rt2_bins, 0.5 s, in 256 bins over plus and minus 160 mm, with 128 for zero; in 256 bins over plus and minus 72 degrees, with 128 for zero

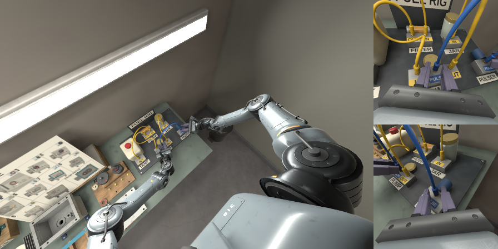R 495 -257 51, 60 59 -54, 71 -71 0, 28. L 493 -62 50, 79 -29 -54, -34 -94 0, 28. Base. Camera 205 -40 923, 31 -27 -91, -67 -75 0

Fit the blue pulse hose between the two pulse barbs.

0 98 98 153 128 128 128 71 74 142 153 128 128 128 71 128 128 128
